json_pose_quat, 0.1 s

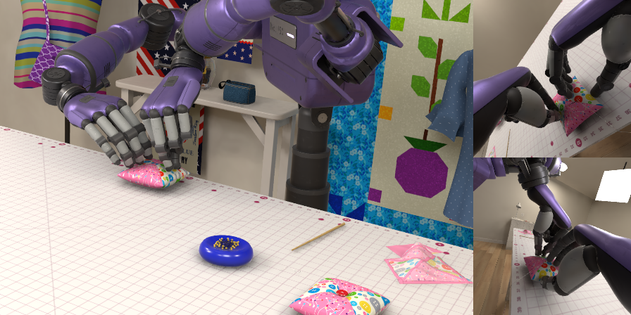R 644 349 58, -52 39 -76, -17 83 54, 46, tips 26 46 218, 37 117 219, 7 118 218, -22 119 213, -48 123 191. L 570 427 69, -17 17 -97, -70 -71 0, 0, tips 25 -68 219, 29 -89 219, 11 -76 127, -17 -70 113, -37 -69 102. Camera 917 2227 672, -27 -92 -30, -96 26 7
{"right": {"position": [0.644, 0.349, 0.058], "rotation": [0.238, 0.156, -0.925, -0.251], "gripper": 0.046, "thumb": [0.026, 0.046, 0.218], "index": [0.037, 0.117, 0.219], "middle": [0.007, 0.118, 0.218], "ring": [-0.022, 0.119, 0.213], "little": [-0.048, 0.123, 0.191]}, "left": {"position": [0.570, 0.427, 0.069], "rotation": [0.047, -0.918, 0.378, 0.111], "gripper": 0.000, "thumb": [0.025, -0.068, 0.219], "index": [0.029, -0.089, 0.219], "middle": [0.011, -0.076, 0.127], "ring": [-0.017, -0.070, 0.113], "little": [-0.037, -0.069, 0.102]}}

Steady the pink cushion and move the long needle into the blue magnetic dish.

{"right": {"position": [0.644, 0.349, 0.057], "rotation": [0.247, 0.143, -0.926, -0.246], "ring": [-0.022, 0.120, 0.213]}, "left": {"position": [0.558, 0.443, 0.083], "rotation": [0.046, -0.918, 0.379, 0.111], "thumb": [0.026, -0.075, 0.217], "index": [0.029, -0.088, 0.219], "little": [-0.037, -0.069, 0.101]}}
